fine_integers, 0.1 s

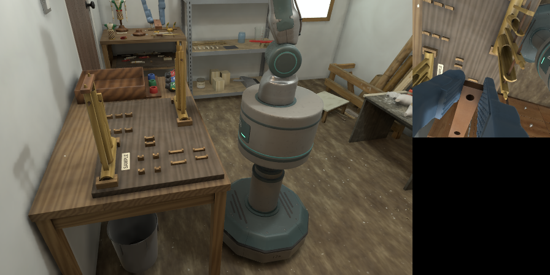R 494 -40 1160, -1 26 -97, -100 -5 -1, 21. Base. Camera 515 975 1356, -15 -81 -56, -98 18 2
49403,-4005,115985,-21380,20281,2736,2117,0,0,0

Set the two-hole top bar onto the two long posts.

49077,-4111,115828,-21427,20325,2651,1200,0,-1,0
